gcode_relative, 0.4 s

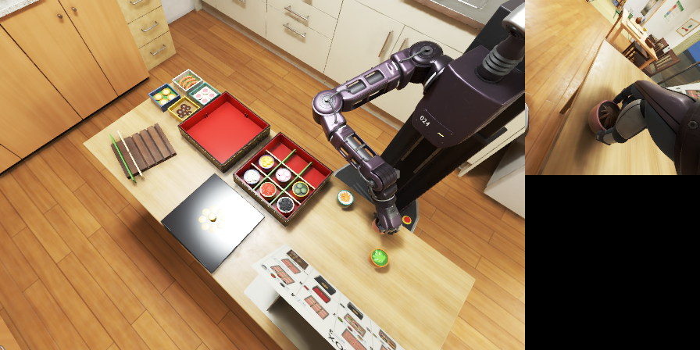R 376 137 32, 0 0 -100, 2 100 0, 34, tips 12 8 105, 12 72 106, 5 36 62, -8 33 55, -18 33 50. Base. Camera 856 144 879, -27 -38 -89, -84 55 2

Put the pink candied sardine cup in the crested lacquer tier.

G91 G1 X0.1 Y0.0 Z5.7 A0.0 B0.0 C0.0 S16.8
M100 (thumb) 1.1 12.9 -1.0
M100 (index) 1.0 -8.6 -1.0
M100 (middle) 0.0 -0.4 -2.5
M100 (ring) 0.0 0.0 -3.5
M100 (little) 0.5 -0.2 -1.5
